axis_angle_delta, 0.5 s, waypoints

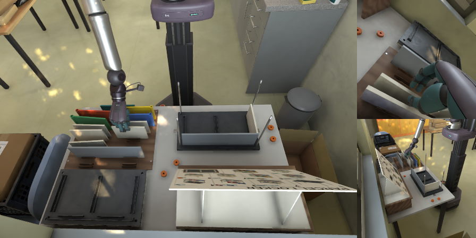R 532 -232 113, 0 0 -100, 100 -3 0, 14, tips 15 32 125, 24 61 125, 6 61 125, -10 40 66, -22 40 59. Base. Camera 1058 71 917, -57 -6 -82, -3 100 -6

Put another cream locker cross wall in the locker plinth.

position: 0.2 0.0 -1.1; rotation: -0.91 -0.35 0.23 0.1; gripper: 1.4; thumb: -0.1 -0.1 0.0; index: 0.0 0.0 0.0; middle: 0.0 0.0 0.0; ring: 0.0 0.0 0.0; little: 0.0 0.0 -0.1
